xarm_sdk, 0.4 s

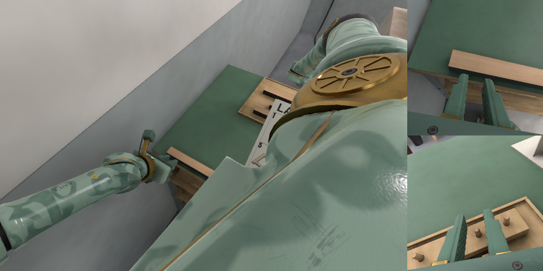R 4 -689 66, -86 11 -50, 13 99 0, 23. L 355 -228 42, 7 -66 -75, -99 -11 1, 20. Base. Head -52 54. Camera 84 -57 603, 36 -45 -81, -78 -62 0
right.set_servo_cartesian([3.9, -688.6, 65.7, -179.6, -60.2, 172.2])
right.set_gripper_position(182)
left.set_servo_cartesian([354.8, -228.3, 42.3, 179.5, -41.2, -83.6])
left.set_gripper_position(155)
base.move(0.0, 0.0, 0.0)
head.move(-51.5, 54.4)

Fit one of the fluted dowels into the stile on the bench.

right.set_servo_cartesian([4.4, -689.4, 63.4, -179.6, -60.3, 172.2])
left.set_servo_cartesian([357.2, -229.6, 37.8, 179.5, -41.2, -83.6])
base.move(0.1, 0.0, 0.0)
